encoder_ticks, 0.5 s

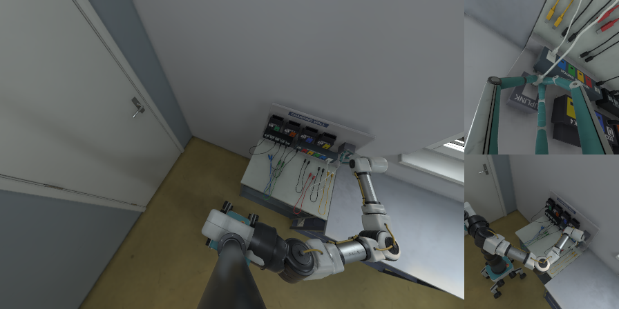R joints 61 62 -65 83 69 -55 -73, 738 -489 975, 54 8 -84, -8 100 4, 3, tips 0 -16 197, 2 3 199, -4 3 199. Torso joints 439. Base. Camera 36 13 1942, 38 18 -91, 41 -91 -1
2742,2749,1312,2994,2836,1425,1220,3,0,-16,197,2,3,199,-4,3,199,439,0,0,2048

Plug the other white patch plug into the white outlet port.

2739,2747,1331,2961,2905,1437,1177,84,0,27,176,-52,-30,154,51,-29,154,439,0,0,2048
